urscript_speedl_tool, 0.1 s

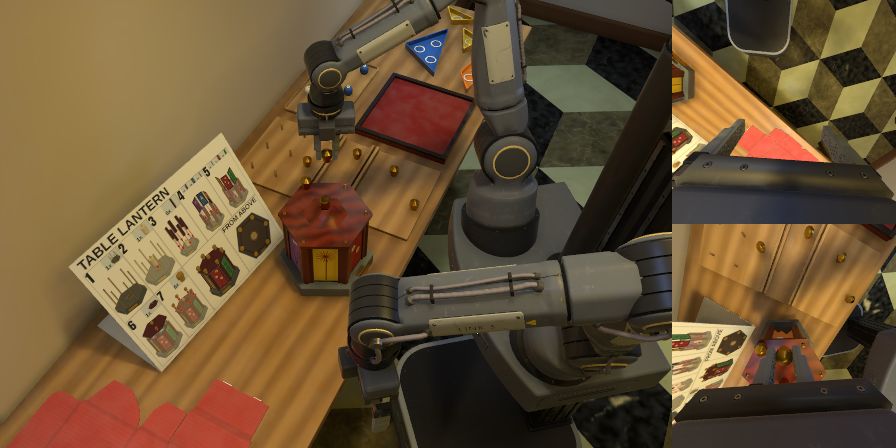R -20 921 905, 0 100 0, 100 0 5, 23. L 49 864 369, 0 100 0, 20 0 -98, 110. Base. Camera 1987, 0 79 61, 100 0 0

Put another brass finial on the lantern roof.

speedl(in_tool([-0.128, -0.235, -0.007, -0.02, 0.01, -2.01]), a=5) # right
rq_move(255) # right
speedl(in_tool([0.000, 0.000, 0.000, 0.00, 0.00, 0.00]), a=5) # left
rq_move(0) # left
set_base([0.000, 0.000, 0.00])
